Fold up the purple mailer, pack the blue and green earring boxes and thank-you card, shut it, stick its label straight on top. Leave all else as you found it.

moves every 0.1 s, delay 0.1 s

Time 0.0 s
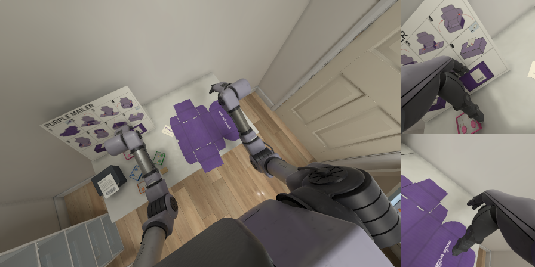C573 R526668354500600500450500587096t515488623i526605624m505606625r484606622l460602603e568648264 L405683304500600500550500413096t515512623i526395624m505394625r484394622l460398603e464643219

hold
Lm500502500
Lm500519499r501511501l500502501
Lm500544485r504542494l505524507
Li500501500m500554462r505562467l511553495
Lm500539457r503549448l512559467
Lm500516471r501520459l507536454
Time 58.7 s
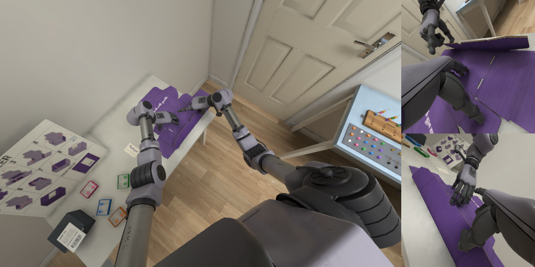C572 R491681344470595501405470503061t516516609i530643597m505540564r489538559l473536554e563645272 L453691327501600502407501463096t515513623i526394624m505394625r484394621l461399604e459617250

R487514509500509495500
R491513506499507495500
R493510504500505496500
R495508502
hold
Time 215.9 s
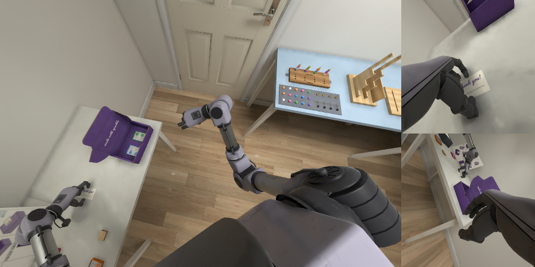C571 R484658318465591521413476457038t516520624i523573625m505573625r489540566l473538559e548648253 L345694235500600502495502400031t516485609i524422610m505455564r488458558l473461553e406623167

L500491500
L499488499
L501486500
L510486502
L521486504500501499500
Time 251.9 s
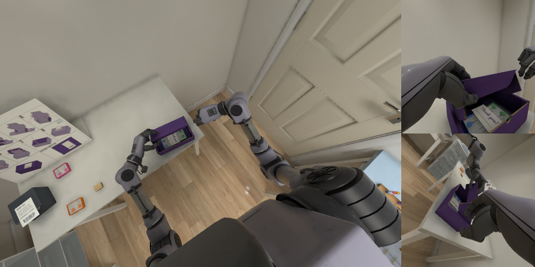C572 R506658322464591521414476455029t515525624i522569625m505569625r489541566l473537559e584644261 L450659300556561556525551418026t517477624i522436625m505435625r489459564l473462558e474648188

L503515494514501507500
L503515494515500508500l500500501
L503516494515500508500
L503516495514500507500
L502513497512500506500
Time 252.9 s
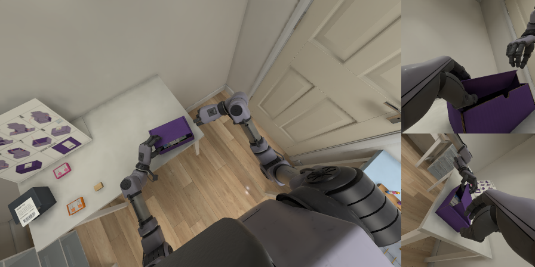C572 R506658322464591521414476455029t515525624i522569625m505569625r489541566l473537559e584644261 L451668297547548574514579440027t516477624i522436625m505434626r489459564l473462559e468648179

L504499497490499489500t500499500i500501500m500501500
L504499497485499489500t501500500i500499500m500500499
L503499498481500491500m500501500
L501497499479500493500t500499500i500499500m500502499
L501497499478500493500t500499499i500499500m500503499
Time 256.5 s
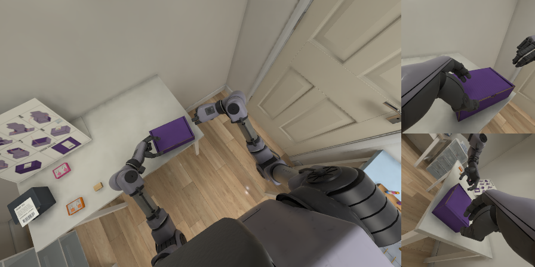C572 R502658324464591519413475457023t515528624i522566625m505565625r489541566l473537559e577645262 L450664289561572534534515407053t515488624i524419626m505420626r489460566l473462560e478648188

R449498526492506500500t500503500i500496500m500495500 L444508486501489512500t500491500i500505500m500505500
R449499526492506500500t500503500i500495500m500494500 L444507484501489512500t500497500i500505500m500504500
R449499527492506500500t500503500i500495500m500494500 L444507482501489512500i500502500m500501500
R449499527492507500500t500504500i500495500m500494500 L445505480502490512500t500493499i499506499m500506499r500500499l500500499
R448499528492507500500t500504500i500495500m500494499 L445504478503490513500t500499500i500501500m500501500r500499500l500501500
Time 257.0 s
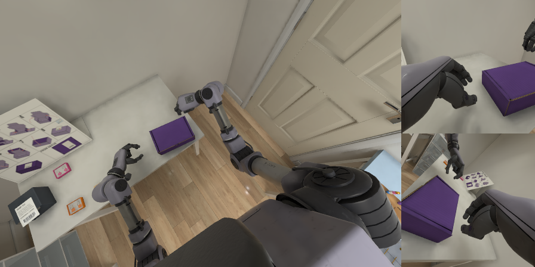C572 R478658336466593509410470470010t515532624i521559625m505556626r489541566l473537559e548640272 L422668282538582544546524415032t515477625i523430626m505430626r489460566l473462560e461647175

R448499528493507500500t500504500i500495500 L445504475503490513500t500499500
R450499527493506500500t500504500i499495500m500498500 L447505473503490512500r500500501
R454499525493506500500t500504500 L450504471503491512500
R461499522494506500500t500504500 L451505467504491512500
R471500517496505500500t500504500 L452505465505492512500
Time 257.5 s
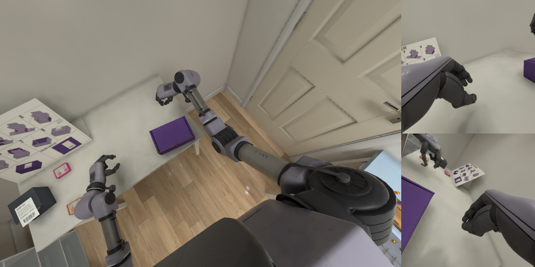C572 R451658350466594498407466484000t515538624i521552626m505551625r489541566l473537559e528623287 L392670269511585552553539425029t515475624i522431626m505431625r489460566l473463560e445639158

R485501509t500503499i500497499m500498499 L455506461506493511500
R495501504t502516493i499490496m500492495r500500498l500501499 L457506458506493511500
Rt503522491i499487495m500489494r500500497l500500497 L462506454506493511500
Rt502512496i499493497m500495498r500500497 L464507451507494511500
Rt501502500i500497499m500500501r500500497l500500498 L469507450508496510500
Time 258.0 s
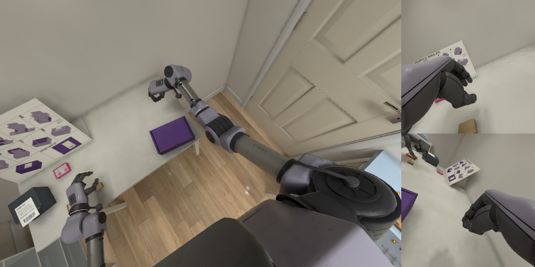C572 R443658354466594496407466489000t515543623i521551625m505548624r489541564l473538558e523614293 L368672248487579560552557437029t515475624i522431626m505431625r489460566l473463560e435628142

Rt500500499i500498499m500501500r500500497l500500498 L471506446509496509500
Rr500500497l500500498 L475504443511496509500
Rt500502499i500498499r500501498l500501498 L480502442512497509500
Rr500501500l500501499 L486500443512497510500
Rm500499500l500501500 L490498444513497510500
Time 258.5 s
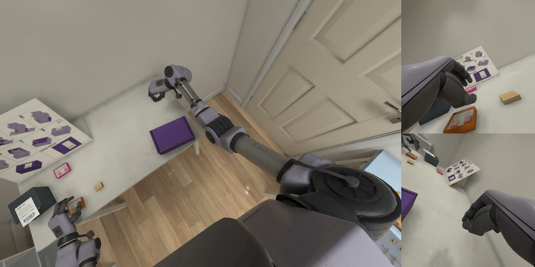C572 R443658354466594496407466489000t515541623i521551625m505549624r488541559l473538554e523614293 L353674220471564571545575451029t515475624i522431626m505431625r489460566l473463560e432620134

Rr500500501 L496497451513498508500
L500497463512499506500
L501498480
L501500495503500501500
hold
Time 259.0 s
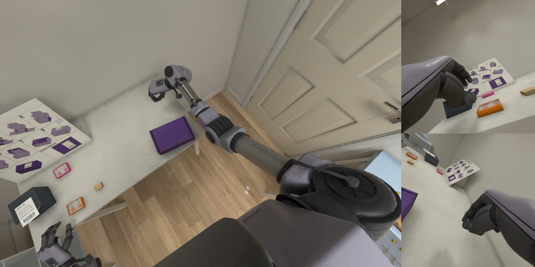C572 R443658354466594496407466489000t515541624i521551625m505549625r488541560l473539554e523614293 L351671199462545581535588468029t515475624i522431626m505431625r489460566l473463560e434621134

hold
Rt501503499i500497499
hold
L499500500
hold
L499500501
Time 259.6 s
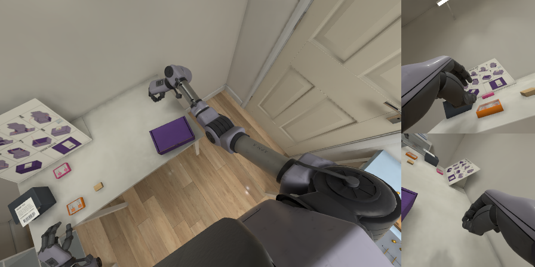C572 R443658354466594497407466489000t515541624i521551625m505549625r488541560l473539554e523614293 L351671199462544581535588468029t515475624i522431626m505431625r489460566l473463560e434622135

hold
L500500500
hold
B500504499
B501516495
B503531491
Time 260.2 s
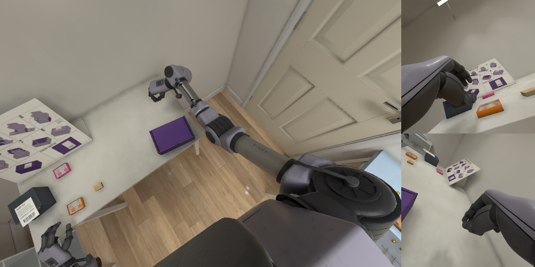C572 R443658354466594497407466489000t515541624i521551625m505549625r488541560l473539554e523614293 L350671199462544581535588468029t515475624i522431626m505431625r489460566l473463560e434622135

B504546487
B505555484
B505555483
B505551485
B503541488
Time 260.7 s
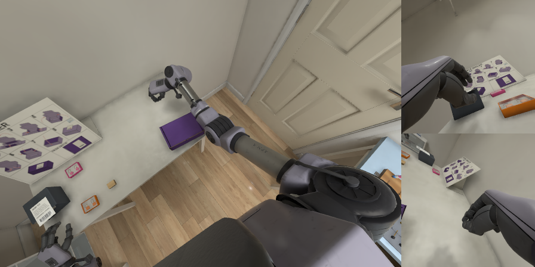C572 R438661352466594497407466490000t515541624i521551625m505549625r488541560l473539554e517617290 L344674197462544581535588468029t515475624i522431626m505431625r489460566l473463560e428625133

B502526493
hold
hold
hold
hold
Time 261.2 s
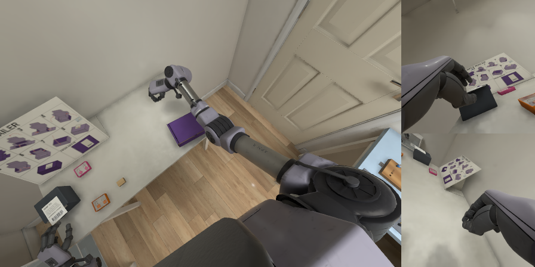C573 R438663352466594497407466489000t515541624i521551625m505549625r488541560l473539554e517619291 L345676197462544581535588468029t515475624i522431626m505431625r489460566l473463560e429627133

hold
hold
hold
hold
L493501506
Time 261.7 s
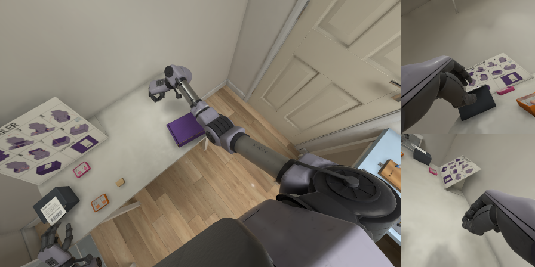C573 R437663352466594496407466489000t515541624i521551625m505549625r488541560l473539554e517619291 L345676196462544581535588469029t515475624i522431626m505431625r489460566l473463560e429627133

L487502512
L484501515
L485501513
L488501510
L490501510
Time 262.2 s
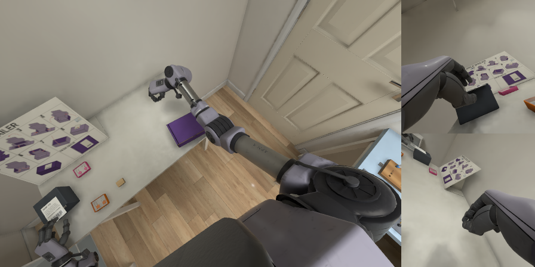C573 R437663352466594497407466489000t515541624i521551625m505549625r488541560l473539554e517619291 L339677201462544581535588469029t515475624i522431626m505431625r489460566l473463560e426631140

L492500507
L494500505
L497500502
L499501501
hold
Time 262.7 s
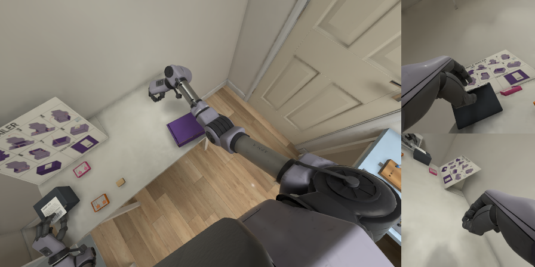C573 R437663352466594496407466489000t515541624i521551625m505549625r488541560l473539554e517619291 L335677205462544581535588469029t515475624i522431626m505431625r489460566l473463560e424633146

hold
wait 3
L501500500
hold
hold
hold
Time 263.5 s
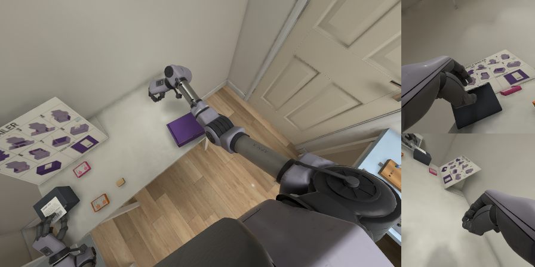C573 R437663352466594496407466489000t515541624i521551625m505549625r488541560l473539554e517619291 L336677205462544581535588469029t515475624i522431626m505431625r489460566l473463560e424633146

Lt500498500i500503500m500502500
Lt500495500i499506500m500505500
Lt500495500i499506500m500505500
Lt500495500i499507500m500506500
Lt500496500i499507500m500506500
Lt500496500i499507500m500506500
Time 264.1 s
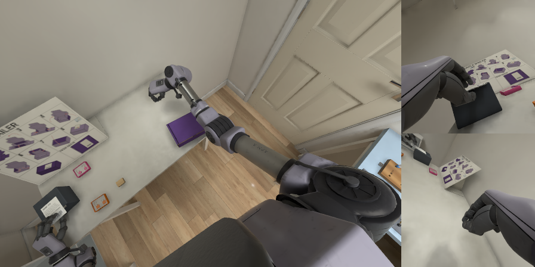C573 R437663352466594496407466489000t515541624i521551625m505549625r488541560l473539554e517619291 L336677205462544581535588469017t515470624i522438626m505437626r489460566l473463560e424633146

Lt500496500i499507499m500506500
Rt500503499 Lt500496500i499507499m500506500
Lt500496500m500506500
Lt500495500i500502500m500501499
Lt500496499m500503498r500500499
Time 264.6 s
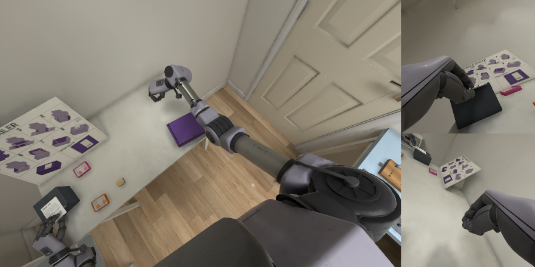C573 R437663352466594496407466489000t515541624i521551625m505549625r488541560l473539554e517619291 L336677205462544581535588469003t515465625i521448625m505445626r489460566l473463560e424633146

Lt501490496i500505498m500507496r500500497l500499498
Lt501485494i499509496m500510495l500500497
Li499509496m500510495r500500497
Li499509496r500500497l500500498
Lr500500497l500500498
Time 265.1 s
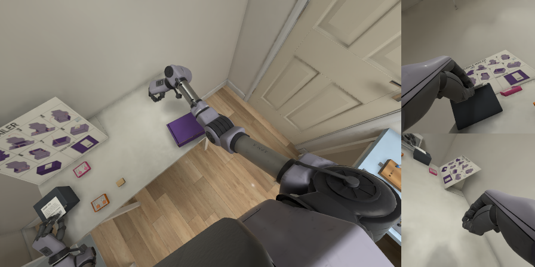C573 R437663352466594496407466489000t515541624i521551625m505549625r488541560l473539554e517619291 L335677205462544581535588469000t515461623i521449625m505446625r489460563l473463557e424633146

Lr500500497l500500498
Lr500499497l500500498
Ll500499498
Lr500499497l500499498
Lr500499498l500499498
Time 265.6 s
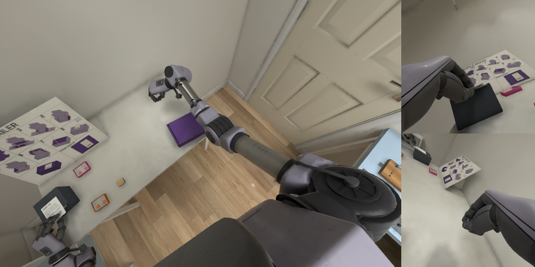C573 R437663352466594496407466489000t515541624i521551625m505549625r488541560l473539554e517619291 L335677205462544581535588469000t515461623i521449625m505446625r488459558l473462554e424633146

hold
hold
Lr500499499l500499499
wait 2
R499495502 L503499497
R498491503 L505497495
R498492503 L508494491
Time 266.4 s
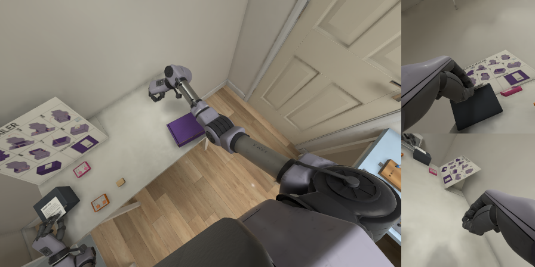C573 R437662352466594496407466489000t515541624i521551625m505549625r488541560l473539554e517619291 L336676205462544581535588469000t514460623i521449625m505447625r488457556l472460551e424632145

L511490488
L512484487t503490496m500504498l500499500
L511477489500500501500t503493497i499506497m500502499
L512470489
L513466491
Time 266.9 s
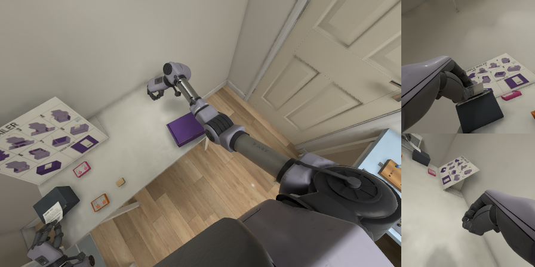C573 R436660353466594496407466489000t515541624i521551625m505549625r488541560l473539554e516617292 L341669200461544581535588468000t515461623i521450625m505449624r488457556l472460551e425622130

L513474504500502500500t502491497
L514483519500504500500t502490497i499507498m500503499
L519486534501506500500t502491497i499506498
L525486542500508500500t502492498m500502499
L529487547500509500500
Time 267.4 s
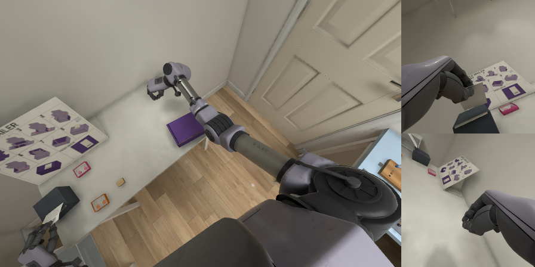C573 R436660353466594496407466489000t515541624i521551625m505549625r488541560l473539554e516617292 L348657205465544583533588467000t515461623i521450625m505449625r488457556l472460551e417603121

L531489550500509500500t502490497i499507497m500503499
L532493550500509500500t502489496m500504498
L532496550500508500500t503487495i499509496m500505497
L533498551500508499500
L533500551500508499500t503486495i499510496m500505498
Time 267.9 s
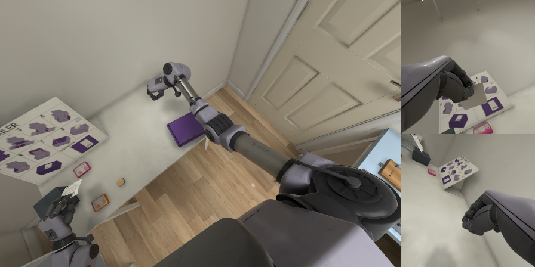C573 R436660353466594496407466489000t515541624i521551625m505549625r488541560l473539554e516617292 L365653231478544587527588462000t515460623i521450625m505449624r488457556l472460551e421612124

L533501550500508500500
L534503551500508500500
L534505551500508500500
L534506552500508499500
L534506551500508499500
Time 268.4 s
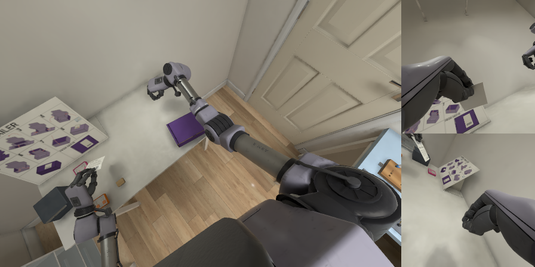C573 R436660353466594496407466489000t515541624i521551625m505549625r488541560l473539554e516617292 L383653258490544589521588459000t515460623i521450625m505449625r488457556l472460551e439639144

L534506551500508499500
L535506551500508499500
L535506552500508499500
L535506552499508500500
L534505551499508500500
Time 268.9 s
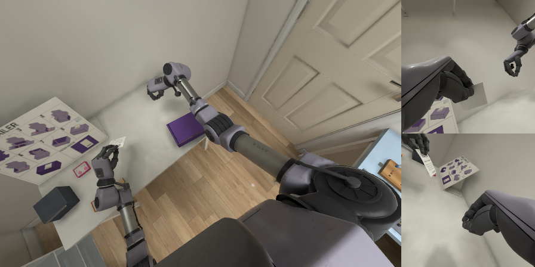C573 R436660353466594496407466489000t515541624i521551625m505549625r488541560l473539554e516617292 L401655285502544590517589457000t515460623i521450625m505449625r488457556l472460551e451651170

L535504552499508499500
L535503552500508499500
L536502554500508499500
L535501553500509500500
L534499552499509500500
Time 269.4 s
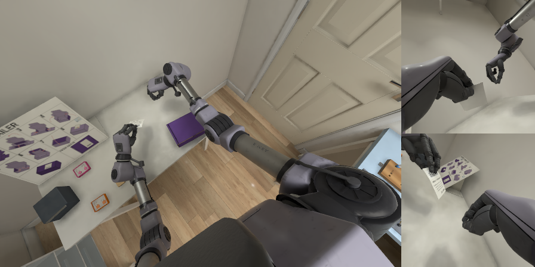C573 R436660353466594496407466489000t515541624i521551625m505549625r488541560l473539554e516617292 L418657311513544589511589455000t515460623i521450625m505449625r488457556l472460551e458652195

L531498549499508499500
L527497541499506499500
L522497532500505499500
L513499518500503500500
Lt502489496i499509496m500503499
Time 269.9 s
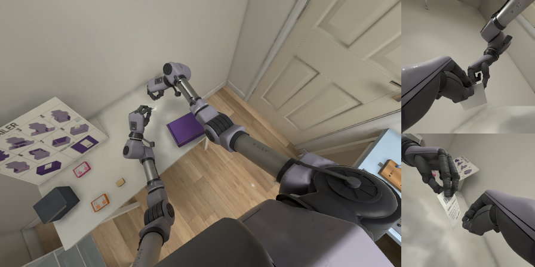C573 R436660353466594497407466489000t515541624i521551625m505549625r488541560l473539554e516617292 L433655334524544587506588454000t515460623i521450625m505449625r488457556l472460551e461646215

R500500499 Lt502491497i499508496m500502499
Li499508497
B500499500
B498495503
B494488508
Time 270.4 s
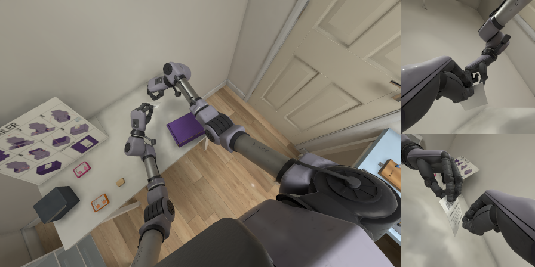C573 R436660353466594496407466489000t515541624i521551625m505549625r488541560l473539554e517617292 L435655335525544586505588454000t515461624i521450625m505449625r488457556l472460551e461645217

B488479514
B484469520
B480461525
B477454529
B474448534
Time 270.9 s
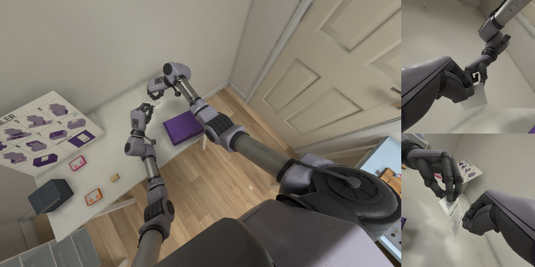C572 R440658354466594497406466490000t515541624i521551625m505549625r488541560l473539554e520615292 L438653336526544586505588454000t515461624i521451625m505449625r488457556l472460551e463643217

B472443537
B470439539
B469438540
B469436541
B469436542
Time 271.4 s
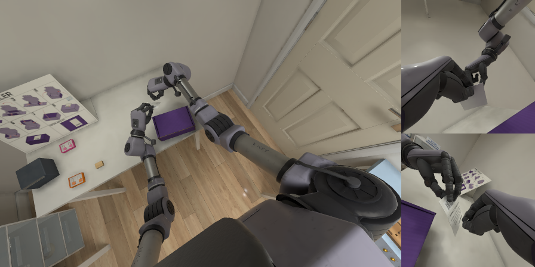C571 R441657356466594497406466491000t515541624i521551625m505549625r488541560l473539554e520615294 L439653338526544586505588454000t515461624i521451625m505449625r488457556l472460551e464642219

B470437541
B472442537
B474447534
B476453531
B479459527
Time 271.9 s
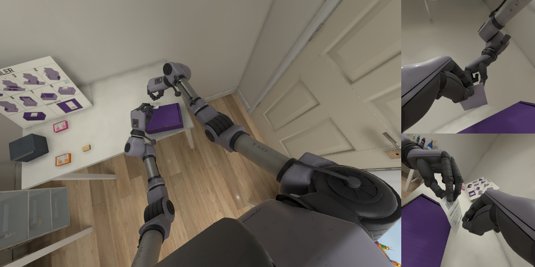C571 R437660355466594496407466489000t515541624i521551625m505549625r488541560l473539554e517618294 L436656338524544586505588454000t515461624i521451625m505449625r488457556l472460551e462645219

B483467522
B487474517
Lt503491497m500501500 B492483511
hold
hold
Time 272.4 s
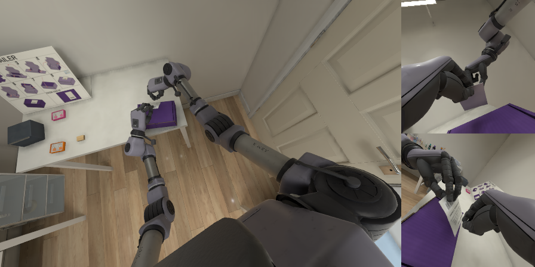C572 R437660354466594497406466489000t515541624i521551625m505549625r488541560l473539554e516617292 L435656336525544586505588454000t515461624i521451625m505448625r488457556l472460551e460645218

hold
hold
hold
hold
hold
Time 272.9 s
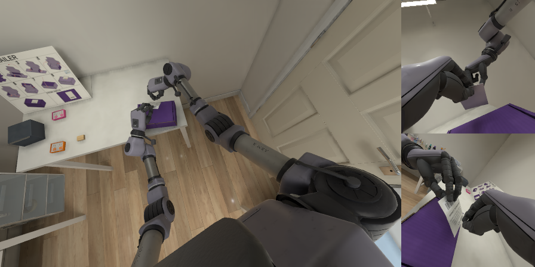C572 R438661351466594497407466490000t515541624i521551625m505549625r488541560l473539554e518619289 L436657333525544586505588454000t515461624i521451625m505448626r488457556l472460551e462646215

L500506499500498497500
L499512498501496494500
L499515497501495494500
L499514498500496496500
L499511499500498498500
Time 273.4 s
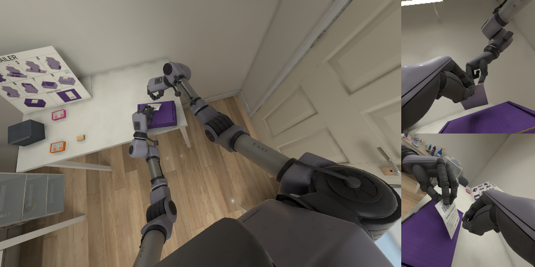C572 R438661351466594497407466490000t515541624i521551625m505549625r488541560l473539554e518619289 L436661333524541588514588455000t515461624i521451625m505448626r488457556l472460551e464647214

L500509499500499499500
L500508498
R500501499 L501509497
R499506496 L501511494
R498512493 L501513493
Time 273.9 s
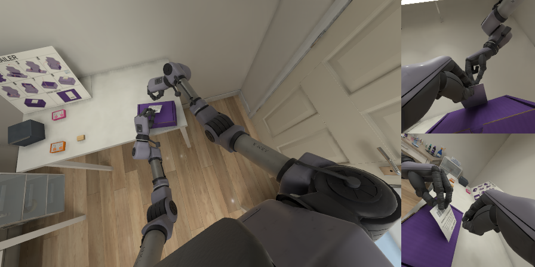C572 R438662351466594497407466490000t515541624i521551625m505549625r488541560l473539554e518619289 L436666332523541588515588455000t515461624i521451625m505448626r488457556l472460551e465647214

R498515491 L500515493
R499513492 L500515495
R499511494500499500500 L500514498t502491497m500503498
R499509495 L500514499
R499504497 L500508500
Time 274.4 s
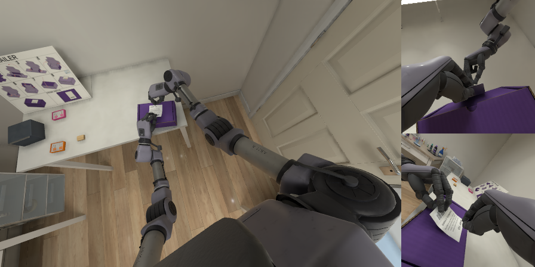C572 R438668347466594496407466489000t515541624i521551625m505549625r488541560l473539554e518621287 L436674329523541588515588455000t515461624i521451625m505448625r488457556l472460551e464647214

hold
hold
R500500500
hold
hold
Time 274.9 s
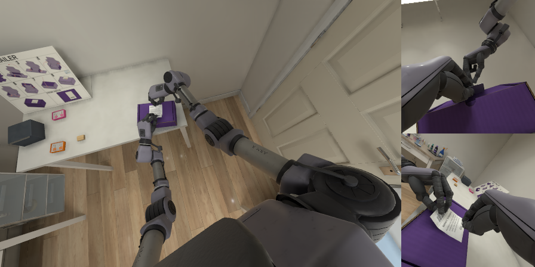C572 R437669346466594496407466489000t515541624i521551625m505549625r488541560l473539554e518622286 L436675329523541588515588455000t515461624i521451625m505448625r488457556l472460551e463646215

L500501501m500502499
hold
L499500501
hold
hold
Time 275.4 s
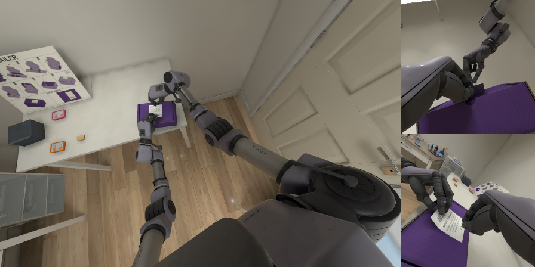C572 R437669346466594496407466489000t515541624i521551625m505549625r488541560l473539554e518622286 L436675329523541588515588455000t515461624i521451625m505448625r488457556l472460551e463646215

hold
R500509500
R499518500500501500500
R500520499
R500516499
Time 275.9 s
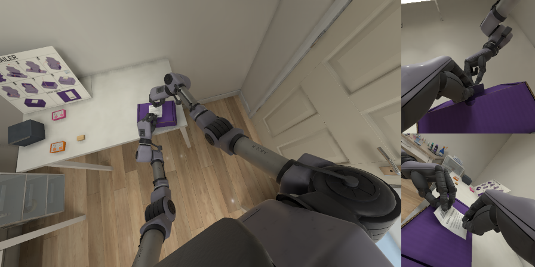C572 R437674346466594496406466489000t515541624i521551625m505549625r488541560l473539554e518621287 L436675329523541588515588455000t515461624i521451625m505448625r488457556l472460551e463646215

R500513500
R500510500
Rt502517494i499489496m500492496l500500501
R501507496t504530485i498480491m500485491l500501500
R501502492t505535477i498476487m500481487r500501498l500501498
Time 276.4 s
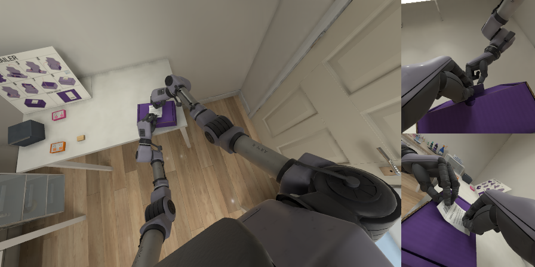C572 R437677347466594497407466490000t515545622i521553626m505548624r488541560l473539555e518620288 L436675329523541588515588455000t515461624i521451625m505448625r488457556l472460551e463646215

R501497489t506534478i498475487r500501497
R501497488l500501498
R501500489m500484489r500501498l500500498
R501507492
R501511496r500500499l500500499
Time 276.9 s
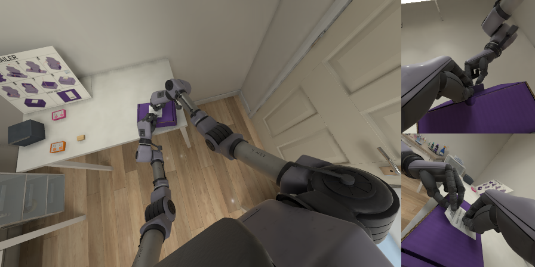C572 R438676342466594497407466490000t515547622i521552626m505546623r488543557l472540551e519625282 L436675329523541588515588455000t515461624i521451625m505448625r488457556l472460551e463646215

R501510498r500500499 Lt503490497i499508496m500502500
Lt503487496i499509496
L501499499t503486495i499510495m500502499
Lt503485494m500503498
Lt503489496i499508497m500502499
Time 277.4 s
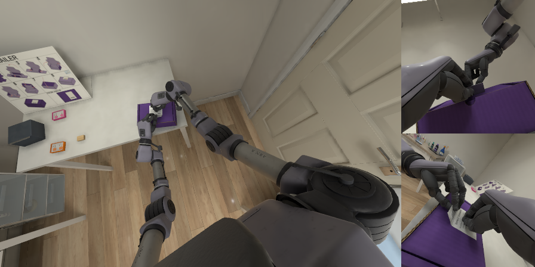C572 R438677341466594497407466489000t515547622i521552626m505546623r488543556l472540551e519626281 L436675329523541588515588455000t515461624i521451625m505449625r488457556l472460551e463646215

R501509498 L501498499t501496499i500503499m500501500
L501497499t500501500i500499500m500499500
L501496499m500499500
Lt501500500i500499500m500498500
L500497498t501500499i500498500m500498500
